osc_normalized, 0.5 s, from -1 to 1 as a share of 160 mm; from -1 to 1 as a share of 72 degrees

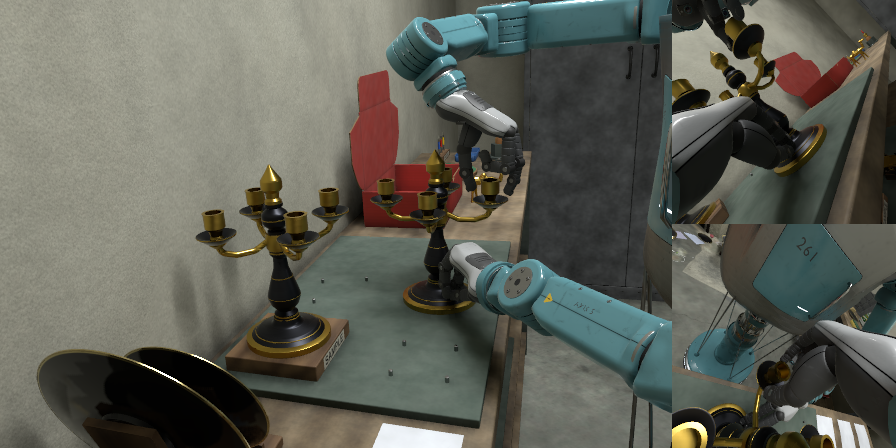R 359 -18 200, 0 0 -100, -94 33 0, 26, tips 15 18 124, 15 75 126, 6 43 74. L 406 19 40, 41 -51 -76, -48 59 -65, 0, tips 13 -45 122, 19 -52 126, 4 -50 125. Camera 288 810 408, 34 -89 -30, -94 -33 -8

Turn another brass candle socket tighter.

[0.004, -0.001, -0.003, 0.000, -0.001, -0.007, 0.65, 0.000, 0.037, 0.000, 0.000, -0.046, 0.000, 0.000, 0.000, 0.000, 0.000, 0.000, 0.000, 0.000, 0.000, 0.000, 1.00, 0.000, 0.000, 0.000, 0.000, 0.000, 0.000, 0.000, 0.000, 0.000]
